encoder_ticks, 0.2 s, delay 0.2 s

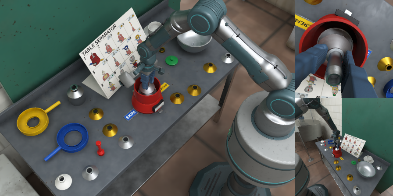R joints 3 55 93 11 32 -8, 626 -12 155, 1 10 -100, 8 99 10, 32. Torso joints 350. Base. Camera 142 821 1442, 28 -49 -82, -87 -49 0
2088,2670,3103,2168,2416,1961,32,350,0,0,2048

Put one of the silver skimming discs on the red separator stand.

2077,2706,3093,2130,2381,1999,42,350,0,0,2048
